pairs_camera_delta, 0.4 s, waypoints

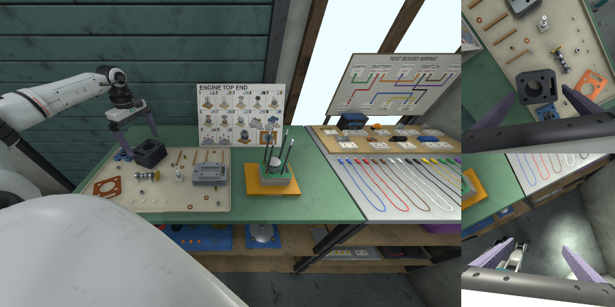R 438 137 157, 0 74 67, 83 38 -42, 128. L -366 -44 646, 0 74 67, -38 62 -69, 125. Base. Head 34 42. Camera 506, 0 -74 -67

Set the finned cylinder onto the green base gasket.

L: position x=+6 y=+27 z=+26 rotation rx=+0.0 ry=+0.7 rz=+0.7 | base forward=+0 left=+0 turn_left=+0.0
